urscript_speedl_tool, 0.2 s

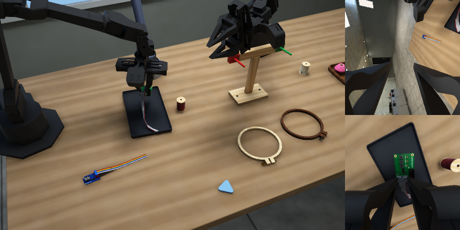R -98 643 767, -3 100 2, 99 4 -10, 16. L 97 428 658, -74 32 -60, 23 95 22, 39. Camera 733, -1 70 71, 100 1 0

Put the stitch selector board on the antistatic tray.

speedl(in_tool([0.073, -0.005, 0.098, 0.02, 0.00, 0.00]), a=5) # right
rq_move(207) # right
speedl(in_tool([0.000, 0.000, 0.000, 0.00, 0.00, 0.00]), a=5) # left
rq_move(105) # left
